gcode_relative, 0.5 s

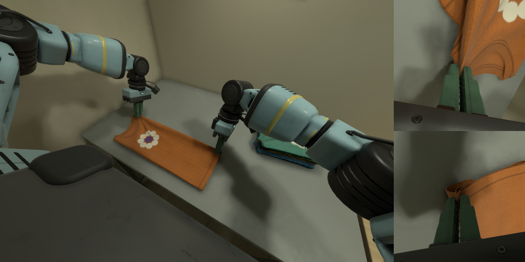R 470 95 848, -38 1 -92, -92 0 38, 4. L 471 491 847, -38 -1 -93, -93 -1 38, 4. Base. Head 29 49. Camera 201 37 1253, 58 32 -75, 48 -88 0

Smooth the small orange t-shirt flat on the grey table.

T1 G91 G1 X27.3 Y-1.0 Z-16.7 A0.0 B-2.2 C0.0 S6.0
T2 G91 G1 X27.7 Y0.3 Z-16.0 A-0.1 B-1.7 C0.0 S5.6
